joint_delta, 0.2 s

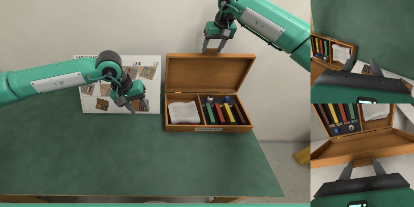R joints 92 34 -78 71 -100 92 -144, 763 -259 1096, 21 0 -98, 0 100 0, 60. L joints 81 39 -81 117 -90 76 -103, 493 60 995, -1 -35 -94, 0 94 -35, 49. Torso joints 647. Base. Head 0 48. Camera 136 0 1435, 66 0 -75, 0 -100 0

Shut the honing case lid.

R490571507649495497571495 L500499500499500500500500 B500500500
